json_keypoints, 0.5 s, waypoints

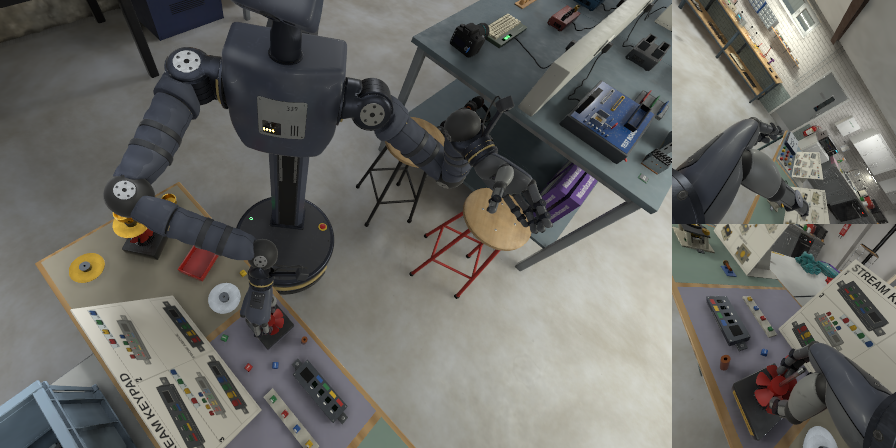R 567 24 922, 2 15 -99, 99 -17 0, 35, tips 15 21 124, 24 71 125, 6 71 124, -10 42 57, -22 41 52. L 429 485 1369, 100 -9 -3, -8 -99 14, 96, tips 15 12 123, 21 -106 124, 4 -106 125, -13 -107 122, -28 -104 102. Base. Camera 751 85 1847, -47 10 -87, -5 99 14
{"right": {"points": [564.1, 6.0, 1040.5, 539.9, 28.6, 921.9, 594.1, 19.4, 921.8], "thumb": [14.6, 21.1, 124.4], "index": [23.7, 71.0, 125.3], "middle": [6.1, 71.1, 124.2], "ring": [-10.3, 42.3, 56.8], "little": [-21.6, 41.0, 51.6]}, "left": {"points": [309.0, 495.3, 1372.9, 423.9, 427.8, 1376.9, 433.2, 542.3, 1360.8], "thumb": [15.0, 12.0, 123.1], "index": [21.1, -105.6, 124.2], "middle": [4.0, -106.2, 125.3], "ring": [-12.6, -106.9, 121.5], "little": [-28.1, -104.4, 102.2]}, "base": [0.0, 0.0, 0.000]}

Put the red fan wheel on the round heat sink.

{"right": {"points": [564.8, 6.4, 1064.1, 535.1, 29.9, 945.5, 600.3, 18.9, 945.4], "thumb": [14.6, 17.8, 124.4], "index": [23.7, 77.0, 125.3], "middle": [6.1, 80.1, 125.1], "ring": [-10.2, 40.9, 64.1], "little": [-21.2, 39.4, 57.3]}, "left": {"points": [309.1, 495.1, 1373.1, 424.0, 427.6, 1377.1, 433.3, 542.1, 1361.0]}, "base": [0.3, 0.0, 0.000]}
